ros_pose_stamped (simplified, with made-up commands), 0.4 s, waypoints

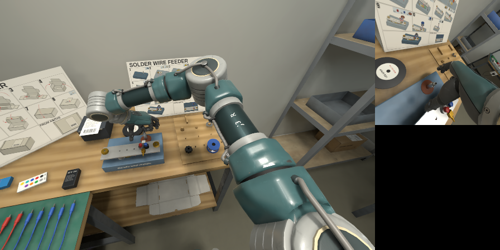R 589 -105 93, 0 0 -100, 16 -99 0, 96, tips 15 -11 124, 24 105 125, 6 105 125, -10 40 66, -22 39 59. Base. Head -31 44. Camera 125 -45 552, 61 -37 -70, -52 -86 0
pose: {position: {x: 0.5886, y: -0.1055, z: 0.0934}, orientation: {x: 0.997, y: 0.081, z: 0.002, w: 0.001}}
gripper: {position: 0.0960}
thumb: {thumb_x: 0.0153, thumb_y: -0.0105, thumb_z: 0.1235}
index: {index_x: 0.0237, index_y: 0.1049, index_z: 0.1246}
middle: {middle_x: 0.0062, middle_y: 0.1052, middle_z: 0.1252}
ring: {ring_x: -0.0097, ring_y: 0.0401, ring_z: 0.0660}
little: {little_x: -0.0215, little_y: 0.0392, little_z: 0.0592}
base: {forward: 0.0000, left: 0.0000, turn_left: 0.000}
head: {pan: -0.542, tilt: 0.768}

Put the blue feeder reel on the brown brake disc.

pose: {position: {x: 0.5618, y: -0.1421, z: 0.1154}, orientation: {x: 0.996, y: 0.085, z: 0.002, w: 0.001}}
gripper: {position: 0.0737}
thumb: {thumb_x: 0.0155, thumb_y: 0.0031, thumb_z: 0.1245}
index: {index_x: 0.0236, index_y: 0.0927, index_z: 0.1258}
middle: {middle_x: 0.0061, middle_y: 0.0933, middle_z: 0.1253}
ring: {ring_x: -0.0097, ring_y: 0.0401, ring_z: 0.0653}
little: {little_x: -0.0211, little_y: 0.0391, little_z: 0.0594}
head: {pan: -0.541, tilt: 0.769}
